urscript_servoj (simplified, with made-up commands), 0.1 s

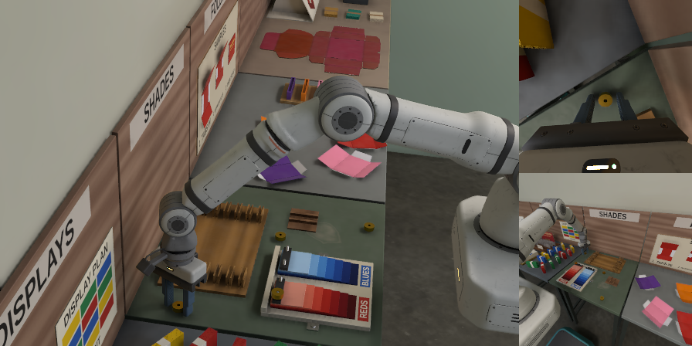R joints -14 68 65 0 47 130, 719 169 16, 0 0 -100, 90 -44 0, 40. Torso joints 603. Base. Camera 413 1366 1067, 11 -85 -51, -99 -16 5
servoj([-0.2507, 1.1932, 1.1321, 0.0008, 0.8192, 2.2715])
rq_move(162)
set_torso([0.603])
set_base([0.000, 0.000, 0.0000])

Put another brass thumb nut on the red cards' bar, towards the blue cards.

servoj([-0.2505, 1.1929, 1.1306, 0.0008, 0.8219, 2.2713])
rq_move(254)
